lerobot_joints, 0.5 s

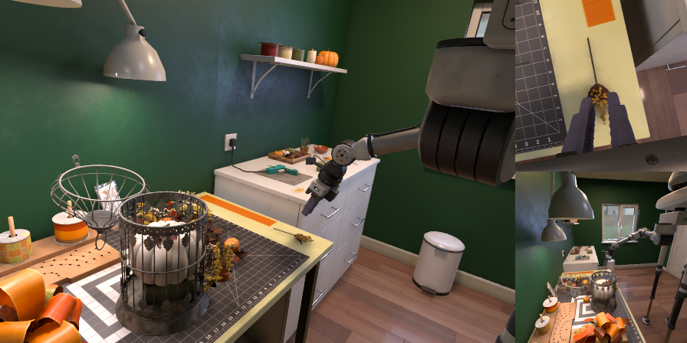R joints 94 93 -114 107 83 -44 -174, 663 -310 104, 38 5 -92, 15 -99 1, 16. Torso joints 611. Camera 160 476 497, 65 -70 -29, -71 -70 10
{"j1.pos": 93.7, "j2.pos": 93.4, "j3.pos": -113.6, "j4.pos": 106.7, "j5.pos": 83.4, "j6.pos": -43.8, "j7.pos": -173.9, "grip.pos": 14, "t1.pos": 610.8}

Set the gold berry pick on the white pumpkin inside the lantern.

{"j1.pos": 91.4, "j2.pos": 94.4, "j3.pos": -116.6, "j4.pos": 105.1, "j5.pos": 83.6, "j6.pos": -40.6, "j7.pos": -172.7, "grip.pos": 14, "t1.pos": 611.3}
